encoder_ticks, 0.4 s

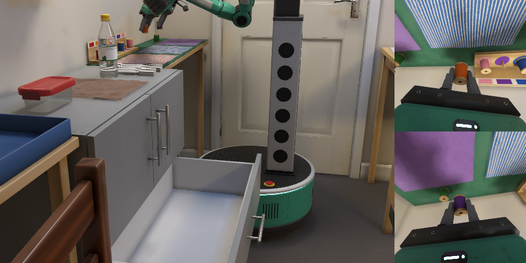R joints 6 25 -7 115 19 -88 15, 559 -317 903, 47 0 -88, -1 100 -1, 29. L joints 50 5 -76 88 25 -82 59, 582 -121 900, 45 -14 -88, 29 96 0, 29. Torso joints 747. Base. Camera -173 2040 1127, 21 -92 -32, -98 -22 0
2118,2327,1964,3354,2269,1046,2223,29,2618,2101,1187,3053,2338,1112,2722,29,747,0,0,2048

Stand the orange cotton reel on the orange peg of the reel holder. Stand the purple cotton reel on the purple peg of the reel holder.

2158,2260,1875,3349,2192,1016,2264,24,2598,2217,1212,3148,2344,1104,2735,24,747,0,0,2048
